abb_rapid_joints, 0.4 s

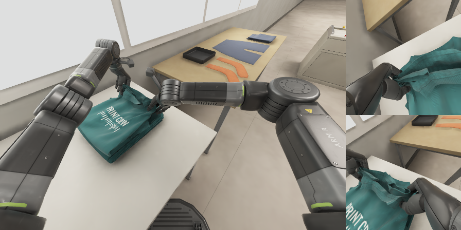R joints 97 15 -97 94 58 -59 134, 541 111 900, 1 70 -71, 86 -37 -35, 2, tips 12 40 124, 16 57 126, 3 56 126, -13 50 122, -28 51 109. L joints 90 15 -53 28 51 -91 -16, 666 278 899, -40 29 -87, -83 29 48, 2, tips 21 -37 125, 27 -54 126, 4 -52 125, -13 -47 122, -28 -49 109. Torso joints 224. Base. Head 0 42. Camera 131 1 1308, 66 0 -75, 0 -100 0
T_ROB_R: MoveAbsJ [96.9,14.9,-96.5,94.3,57.8,-59.1,133.7], vmax, fine, tool0;
T_ROB_R: g_MoveTo 1.9;
T_ROB_R: Set_thumb [12.5,39.6,124.0];
T_ROB_R: Set_index [16.3,56.5,125.8];
T_ROB_R: Set_middle [3.4,56.4,125.9];
T_ROB_R: Set_ring [-12.9,49.7,122.4];
T_ROB_R: Set_little [-27.7,50.9,109.2];
T_ROB_L: MoveAbsJ [90.2,14.7,-52.8,28.1,50.6,-90.8,-16.2], vmax, fine, tool0;
T_ROB_L: g_MoveTo 1.5;
T_ROB_L: Set_thumb [20.9,-36.6,124.7];
T_ROB_L: Set_index [26.8,-54.5,126.0];
T_ROB_L: Set_middle [4.4,-51.9,125.1];
T_ROB_L: Set_ring [-12.6,-47.4,122.0];
T_ROB_L: Set_little [-27.7,-48.9,109.3];
Set_torso [223.8];
Set_base [0.0,0.0,0.0];
Set_head [-0.1,42.1];

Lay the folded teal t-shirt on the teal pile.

T_ROB_R: MoveAbsJ [96.6,15.0,-96.4,94.2,57.8,-58.8,133.8], vmax, fine, tool0;
T_ROB_R: g_MoveTo 0.0;
T_ROB_R: Set_thumb [19.3,72.6,107.0];
T_ROB_R: Set_index [19.9,35.8,117.1];
T_ROB_R: Set_middle [4.4,45.4,121.0];
T_ROB_R: Set_ring [-12.6,48.6,122.0];
T_ROB_R: Set_little [-27.6,50.8,109.2];
T_ROB_L: MoveAbsJ [90.2,14.4,-52.9,27.6,50.4,-90.7,-16.2], vmax, fine, tool0;
T_ROB_L: g_MoveTo 0.0;
T_ROB_L: Set_thumb [19.8,-71.8,107.4];
T_ROB_L: Set_index [19.0,-35.1,116.9];
T_ROB_L: Set_middle [4.3,-42.8,120.2];
T_ROB_L: Set_ring [-12.6,-47.8,122.0];
T_ROB_L: Set_little [-27.6,-49.3,109.3];
Set_base [0.1,0.0,0.0];
